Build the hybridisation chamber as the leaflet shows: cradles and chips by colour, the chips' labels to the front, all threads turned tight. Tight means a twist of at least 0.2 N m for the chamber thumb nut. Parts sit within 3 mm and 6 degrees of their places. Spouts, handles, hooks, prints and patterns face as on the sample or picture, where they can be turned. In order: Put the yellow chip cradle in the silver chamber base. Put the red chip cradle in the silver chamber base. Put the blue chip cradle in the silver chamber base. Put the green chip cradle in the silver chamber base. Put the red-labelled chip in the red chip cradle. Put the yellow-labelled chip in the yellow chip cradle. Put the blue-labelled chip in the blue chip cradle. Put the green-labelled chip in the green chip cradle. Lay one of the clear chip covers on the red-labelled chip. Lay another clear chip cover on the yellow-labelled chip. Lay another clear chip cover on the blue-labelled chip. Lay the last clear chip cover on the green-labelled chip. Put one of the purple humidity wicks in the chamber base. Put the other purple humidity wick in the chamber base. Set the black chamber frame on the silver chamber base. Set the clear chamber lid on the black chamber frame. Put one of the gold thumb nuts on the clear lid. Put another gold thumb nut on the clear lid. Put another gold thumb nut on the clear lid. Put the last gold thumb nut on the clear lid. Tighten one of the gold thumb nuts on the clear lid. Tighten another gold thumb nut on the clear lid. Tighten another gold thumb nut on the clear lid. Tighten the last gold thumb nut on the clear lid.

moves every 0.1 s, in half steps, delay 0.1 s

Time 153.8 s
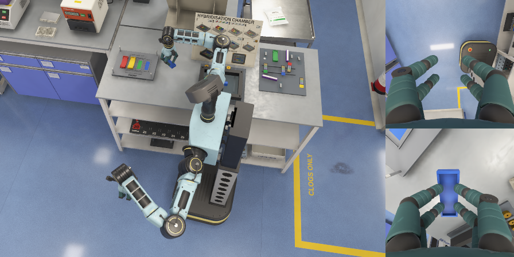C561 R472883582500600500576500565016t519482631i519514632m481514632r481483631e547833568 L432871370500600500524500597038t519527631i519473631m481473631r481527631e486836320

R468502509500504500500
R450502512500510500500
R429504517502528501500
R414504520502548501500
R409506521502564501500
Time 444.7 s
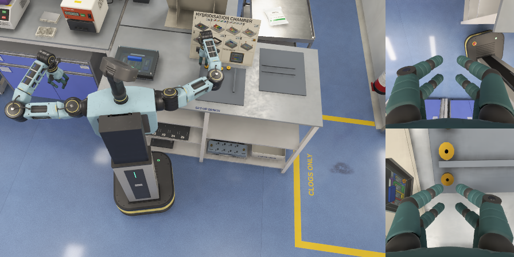C561 R526895591500600500486500401019t519482631i519517631m481518631r481483631e536842515 L320871526500600500599500486021t519519631i519481631m481481631r481518631e293837457

R502536504
R502534501
R501528498
R500518497
hold
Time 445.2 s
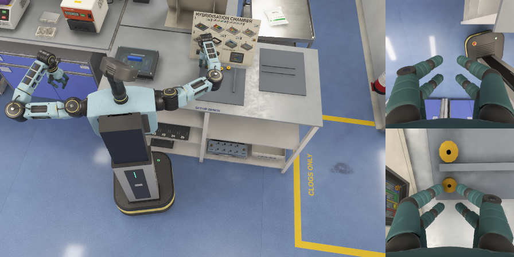C561 R527902592500600500486500401019t519482631i519517631m481518631r481483631e535844516 L320871526500600500599500486021t519519631i519481631m481481631r481518631e293837457

hold
Rt500505500i500495500m500495500r500505500
hold
Rt500505500i500495500m500495500r500505500
Rt500499500i500501500m500495500r500505500
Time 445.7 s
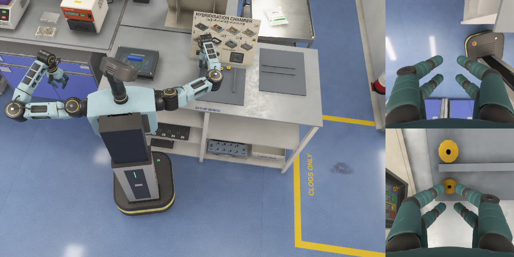C561 R527903592500600500486500401013t519486631i519515631m481514631r481486631e535845516 L320871526500600500599500486021t519519631i519481631m481481631r481518631e293837457

Rt500505499i500493498m500494498r500506498
Rt500509497i500487495m500489495r500512495
Rt500512495i500483493m500486493r500515493
Ri500484493
Rr500510495
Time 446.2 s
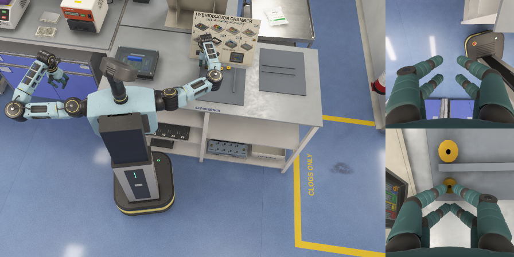C561 R527902592500600500486500401007t518488631i519512631m481506629r481495629e535845516 L320871526500600500599500486021t519519631i519481631m481481631r481518631e293837457

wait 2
R500490500
R500480500
R500458500
R500438497
R497412498500496500500
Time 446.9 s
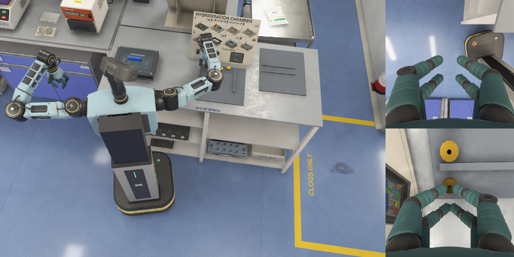C561 R527900592500600500486500401007t518488630i519512631m481506629r481495629e535844516 L320871526500600500599500486021t519519631i519481631m481481631r481518631e293837457

R486398495500492500500
R453408492500488500500
R415432486500486500500e493482512
R387462484500486500500e488488519
R373482482500484500500
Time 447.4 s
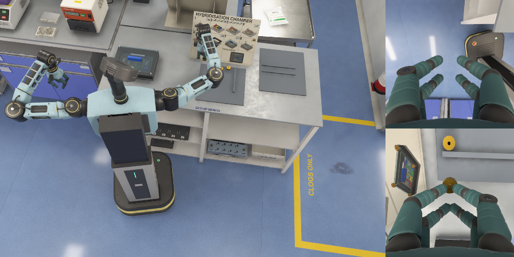C561 R520882591500600501492501400007t518489630i519512631m481506629r481495629e535840517 L320871526500600500599500486021t519519631i519481631m481481631r481518631e293837457

R366494481497484500500
R365498480499482502500
R365500480499482502500
R365502480499482502500
R365500480499482502500
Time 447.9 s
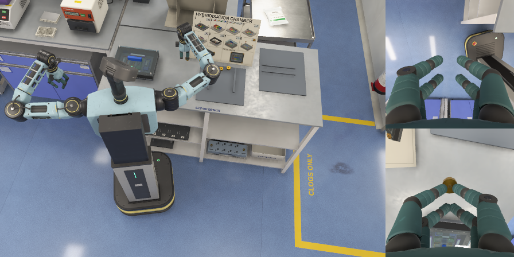C561 R492879588501600500505500400007t518489630i519512631m481506629r481495629e530840523 L320871526500600500599500486021t519519631i519481631m481481631r481518631e293836457

R366500481499480502500
R366500481500480503500
R367500479502480501500
R367500479500480500500
R367498479500480500500
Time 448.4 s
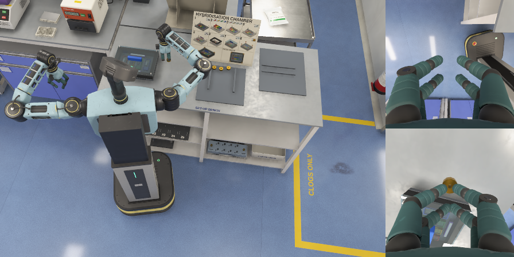C561 R463880584500600500519500402007t518489630i519512631m481506629r481495629e519841534 L320871526500600500599500486021t519519631i519481631m481481631r481518631e293836457

R367498479499480502500
R367498479500480503500
R369498481500480503500
R369498481502480501500
R369498481502482501500
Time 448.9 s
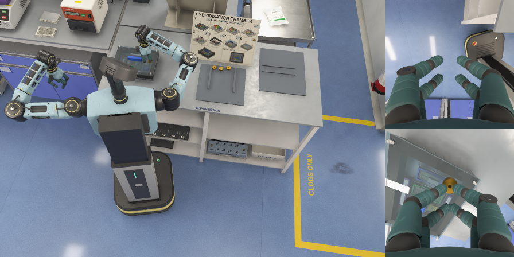C561 R434880580500600500533499406007t518489630i519512631m481506629r481495629e499842543 L320871526500600500599500486021t519519631i519481631m481481631r481518631e293836457

R369498481502482501500
R369500481502484501500
R369500481500484503500
R367500479500486503500
R369498481502486501500
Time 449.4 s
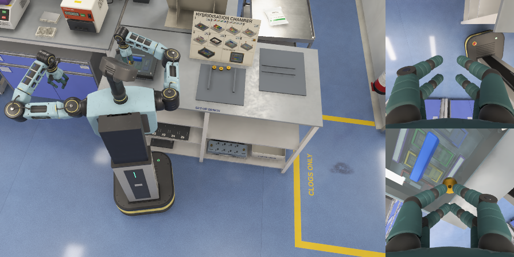C561 R406880576501600499545499411007t518489630i519512631m481506629r481495629e475840547 L320871526500600500599500486021t519519631i519481631m481481631r481518631e293836457

R379502481502488501500
R394508484502490501500
R426518489
R456524495
R481518498
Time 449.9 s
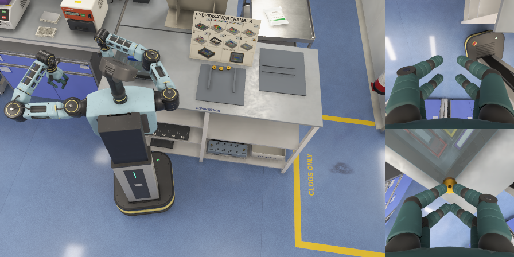C561 R381881573501600499553499415007t518489630i519512631m481506629r481495629e449836540 L319871526500600500599500486021t519519631i519481631m481481631r481518631e293836457

hold
hold
R501500498502500501500
hold
R504498498
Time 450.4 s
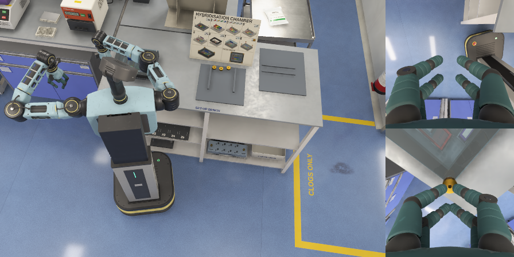C561 R378884573500600500553500415007t518489630i519512631m481506629r481495629e446837539 L320871526500600500599500486021t519519631i519481631m481481631r481518631e293836457

R504498498
hold
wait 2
R505498496
hold
hold
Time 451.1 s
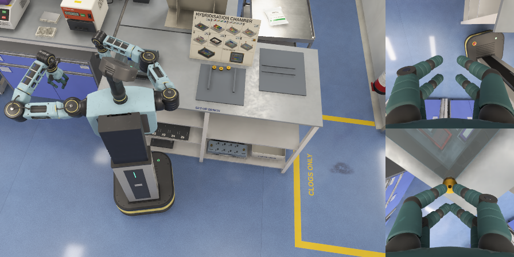C561 R378884573500600500553500415007t518489630i519512631m481506629r481495629e447837539 L320871526500600500599500486021t519519631i519481631m481481631r481518631e293836457

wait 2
R504500498
R503506500
R502510501
R503510500
R501510498
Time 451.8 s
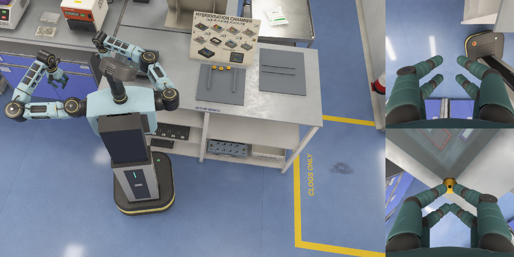C561 R378885573500600500553500415007t518489630i519512631m481506629r481495629e447838539 L320871526500600500599500486021t519519631i519481631m481481631r481518631e293836457

R502510497
R502510497
R504510498
R504510498
R503512500
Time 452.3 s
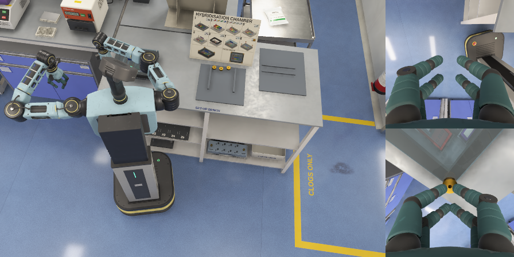C561 R378887573500600500553500415007t518489630i519512631m481506629r481495629e447839539 L320871526500600500599500486021t519519631i519481631m481481631r481518631e293836457

R501508498
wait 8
Rt500508496i500485493m500492496r500507496
Rt500503499i500493497m500499499r500500499
Rt500497501i500501500m500507502r500492502
R503498500t500495501i500504500m500510502r500489502
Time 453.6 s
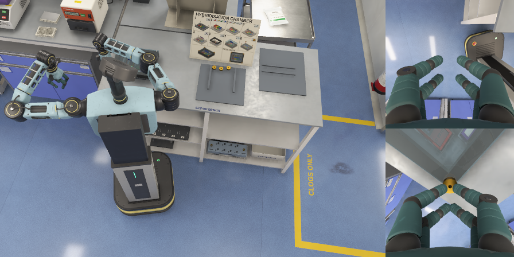C561 R378889573501600500553500415007t518489630i519512631m481506629r481494629e447839539 L320871526500600500599500486021t519519631i519481631m481481631r481518631e293836457

Rt500494501i500505500m500509502r500491502
hold
Rt500499500i500502500
hold
hold
hold
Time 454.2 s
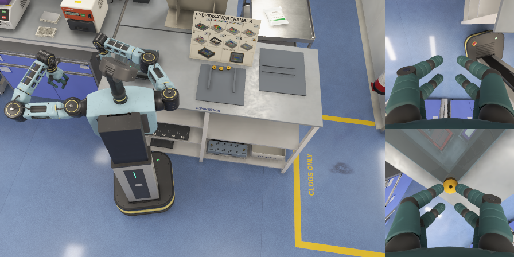C561 R378889573500600500553500415017t518483631i519517631m481516631r481484631e447839539 L320871526500600500599500486021t519519631i519481631m481481631r481518631e293836457

R502498497
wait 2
R510484497t500499500i500501500m500501500r500498500
R520470497
R550462503500504500500r500499500
R585468507500510500500
R616478513498516499500
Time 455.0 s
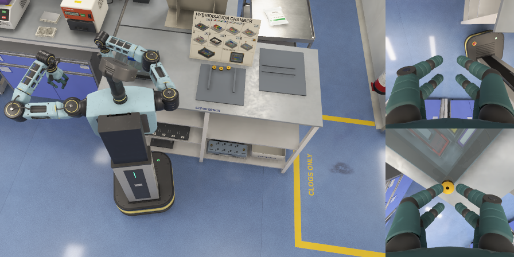C561 R383884573500600500552500414019t518483631i519518631m481517631r481482631e451838541 L319871526500600500599500486021t519519631i519481631m481481631r481518631e293836457

R633488513498520499500
R642496515498524499500
R643500513498526499500
R645500515498530499500
R646500513498530499500
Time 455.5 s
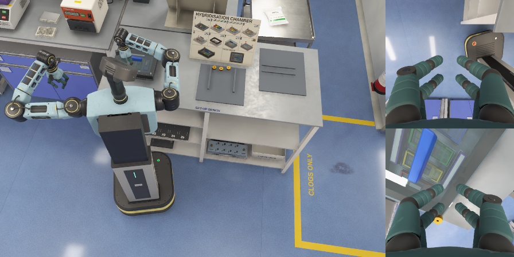C561 R410882577500600501537501407019t518482631i519518631m481517631r481482631e477840547 L320871526500600500599500486021t519519631i519481631m481481631r481518631e293836457

R645500515498532499500
R645500515498534499500
R645500515498534499500
R645500515498536499500
R645500515498536499500
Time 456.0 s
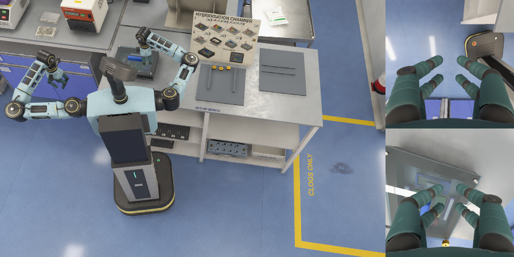C561 R441882581500600500514500401019t518482631i519518631m481517631r481482631e503842542 L320871526500600500599500486021t519519631i519481631m481481631r481518631e293837457

R645500515498536499500
R645498515500536500500
R643500513500536500500
R643500513501536498500
R642498515500536497500
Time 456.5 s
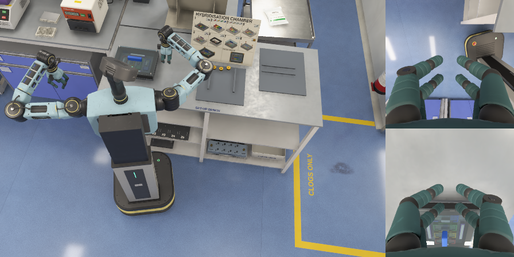C561 R471882584499600500488500401019t518482631i519518631m481517631r481482631e522842531 L320871526500600500599500486021t519519631i519481631m481481631r481518631e293837457

R642498515500536497500
R642500515500534500500
R640500514500534500500
R640498514501532498500
R640498514500532497500
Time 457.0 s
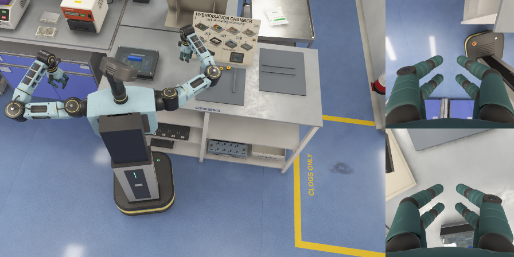C561 R501882588499600500462499407019t518482631i519518631m481517631r481482631e533841520 L320871526500600500599500486021t519519631i519481631m481481631r481518631e293836457

R642500515500530497500
R642504515501528498500
R636510513501524498500
R617530511501522498500
R591550509501518498500
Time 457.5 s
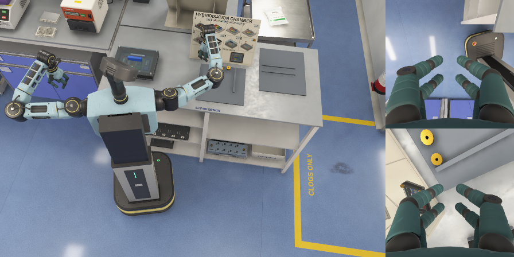C561 R534884592499600499443499418019t518482631i519518631m481517631r481482631e536840516 L320871526500600500599500486021t519519631i519481631m481481631r481518631e293836457

R554556506501512498500
R526552502
R507532500
hold
R498504499501500498500
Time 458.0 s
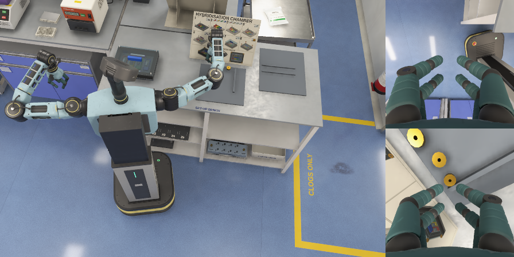C561 R541893593499600500438499421019t518482631i519518631m481517631r481482631e535842516 L320871526500600500599500486021t519519631i519481631m481481631r481518631e293836457

hold
hold
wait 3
R497498498
R496498499
hold
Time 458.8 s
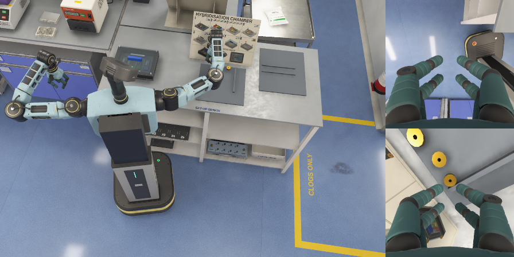C561 R541894593500600500438500421019t518482631i519518631m481517631r481482631e535842516 L320871526500600500599500486021t519519631i519481631m481481631r481518631e293836457

hold
hold
R500508497
R500520497
R500532497
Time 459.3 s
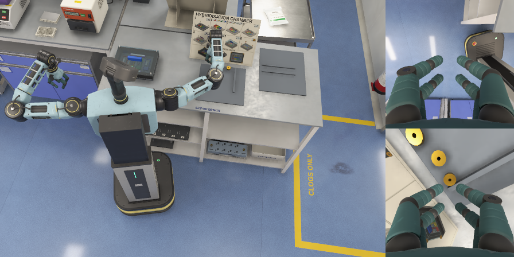C561 R540895593500600500438500421019t518482631i519518631m481517631r481482631e535842516 L320871526500600500599500486021t519519631i519481631m481481631r481518631e293836457

R500538497
R500536497
R500530497
hold
hold
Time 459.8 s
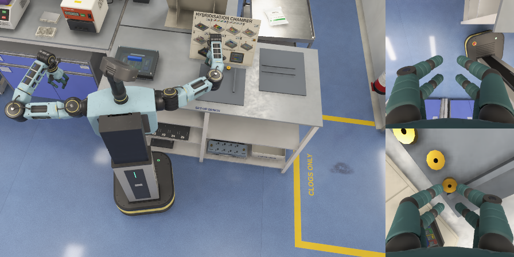C561 R540902593500600500438500421019t518482631i519518631m481517631r481482631e535844516 L320871526500600500599500486021t519519631i519481631m481481631r481518631e293836457

hold
R498500499t500505500i500495500m500496500r500504500
hold
Rt500505500r500504500
Rt500505500i500495500m500496500r500504500
Ri500495500m500496500r500504500
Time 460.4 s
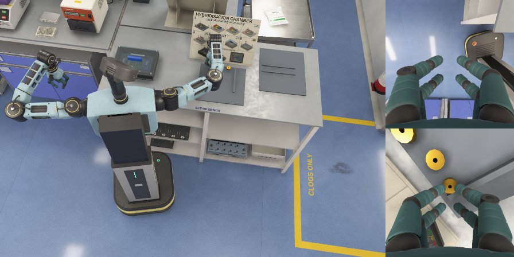C561 R540902593500600500438500421012t518486631i519515631m481514631r481486631e535845516 L320871526500600500599500486021t519519631i519481631m481481631r481518631e293836457

Rt500504498i500493498m500495498r500506498
Rt500508496i500487494m500489495r500511495
Rt500511495i500483492m500486493r500515493
Rr500511495
Rm500491496
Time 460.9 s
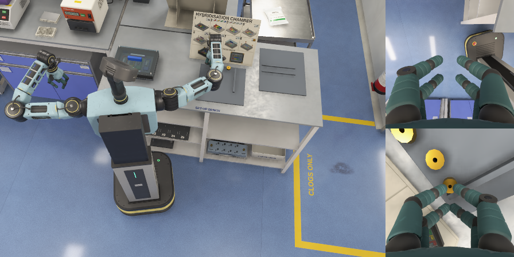C561 R540902593500600500438500421008t518489631i519513631m481506628r481494628e535845516 L320871526500600500599500486021t519519631i519481631m481481631r481518631e293836457

hold
hold
R500492497
R500480497
R501458498
R500436497500498500500
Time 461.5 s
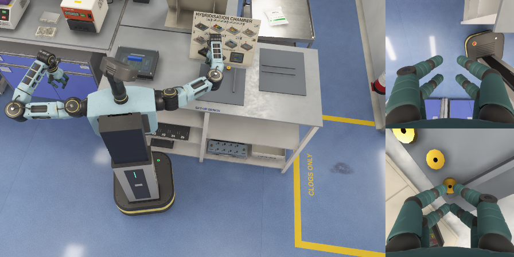C561 R540901593500600500438500421008t518489631i519513631m481506628r481494628e535844516 L320871526500600500599500486021t519519631i519481631m481481631r481518631e293836457

R495410496500496500500
R485396493500494500500
R450408487500492500500
R414434477500490500500
R386464471498488499500
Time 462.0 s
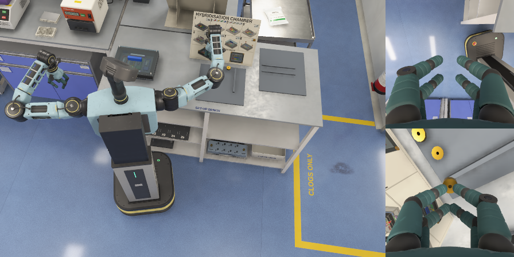C561 R535883592500600500441500419008t518489631i519513631m481506628r481494628e536840516 L320871526500600500599500486021t519519631i519481631m481481631r481518631e293836457

R374484467500488500500e505496494
R367496467499488502500e499500502
R365500465499486502500e493500512
R365500465498486503500
R365500465499486502500
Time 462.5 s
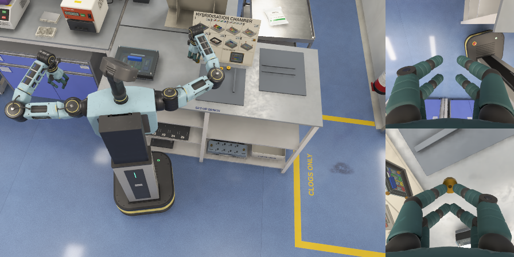C561 R506880585501600501450501413008t518489631i519513631m481506628r481494628e536839516 L320871526500600500599500486021t519519631i519481631m481481631r481518631e293837457

R365500465499486502500
R365500465499486502500
R365500465499486502500
R365502465499486502500
R365502465499486502500
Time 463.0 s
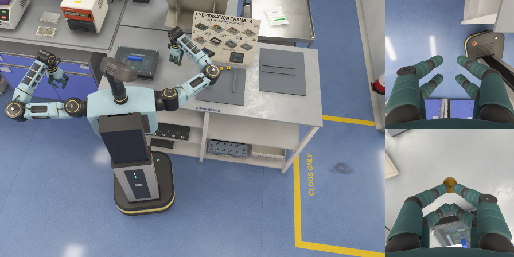C561 R480879579501600500458501409008t518489631i519513631m481506628r481494628e531841522 L320871526500600500599500486021t519519631i519481631m481481631r481518631e293837457

R367500467499488502500
R367500467500488503500
R370500466500490503500
R379504468500490503500
R393508472499492502500
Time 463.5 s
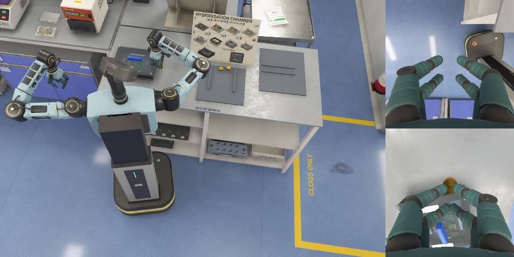C561 R452880572501600500466501406008t518489631i519513631m481506628r481494628e518843534 L320871526500600500599500486021t519519631i519481631m481481631r481518631e293837457

R423518479
R452522486e468504516
R479518491
R494510495
hold
